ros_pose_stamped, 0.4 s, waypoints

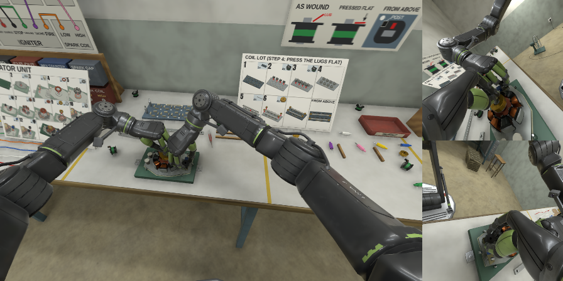R 502 43 862, 1 1 -100, -53 85 0, 19, tips 15 26 125, 24 60 126, 6 61 125, -10 40 66, -21 39 60. L 542 105 882, -9 -42 -90, 19 88 -43, 0, tips 16 -48 122, 24 -50 126, 6 -48 124, -10 -42 58, -21 -41 53. Base. Head -6 46. Camera 104 -7 1376, 69 -7 -72, -10 -100 0
right_pose: {position: {x: 0.5015, y: 0.0432, z: 0.8625}, orientation: {x: -0.277, y: 0.961, z: 0.003, w: 0.004}}
right_gripper: {position: 0.0194}
right_thumb: {thumb_x: 0.0149, thumb_y: 0.0262, thumb_z: 0.1246}
right_index: {index_x: 0.0241, index_y: 0.0598, index_z: 0.1260}
right_middle: {middle_x: 0.0065, middle_y: 0.0615, middle_z: 0.1252}
right_ring: {ring_x: -0.0098, ring_y: 0.0399, ring_z: 0.0661}
right_little: {little_x: -0.0213, little_y: 0.0388, little_z: 0.0595}
left_pose: {position: {x: 0.5416, y: 0.1047, z: 0.8823}, orientation: {x: -0.105, y: -0.970, z: 0.218, w: 0.025}}
left_gripper: {position: 0.0000}
left_thumb: {thumb_x: 0.0155, thumb_y: -0.0475, thumb_z: 0.1222}
left_index: {index_x: 0.0241, index_y: -0.0503, index_z: 0.1256}
left_middle: {middle_x: 0.0061, middle_y: -0.0480, middle_z: 0.1240}
left_ring: {ring_x: -0.0101, ring_y: -0.0417, ring_z: 0.0584}
left_little: {little_x: -0.0212, little_y: -0.0407, little_z: 0.0530}
base: {forward: 0.0000, left: 0.0000, turn_left: 0.000}
head: {pan: -0.099, tilt: 0.799}

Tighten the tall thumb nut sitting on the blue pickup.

right_pose: {position: {x: 0.5023, y: 0.0425, z: 0.8619}, orientation: {x: -0.276, y: 0.961, z: 0.002, w: 0.002}}
right_gripper: {position: 0.0019}
right_thumb: {thumb_x: 0.0180, thumb_y: 0.0590, thumb_z: 0.1114}
right_index: {index_x: 0.0208, index_y: 0.0433, index_z: 0.1186}
right_middle: {middle_x: 0.0051, middle_y: 0.0471, middle_z: 0.1177}
right_ring: {ring_x: -0.0098, ring_y: 0.0402, ring_z: 0.0609}
right_little: {little_x: -0.0203, little_y: 0.0397, little_z: 0.0555}
left_pose: {position: {x: 0.5408, y: 0.1047, z: 0.8791}, orientation: {x: -0.106, y: -0.970, z: 0.216, w: 0.027}}
left_thumb: {thumb_x: 0.0156, thumb_y: -0.0502, thumb_z: 0.1216}
left_index: {index_x: 0.0222, index_y: -0.0459, index_z: 0.1237}
left_middle: {middle_x: 0.0061, middle_y: -0.0464, middle_z: 0.1233}
left_ring: {ring_x: -0.0101, ring_y: -0.0426, ring_z: 0.0576}
left_little: {little_x: -0.0212, little_y: -0.0414, little_z: 0.0528}
head: {pan: -0.099, tilt: 0.801}
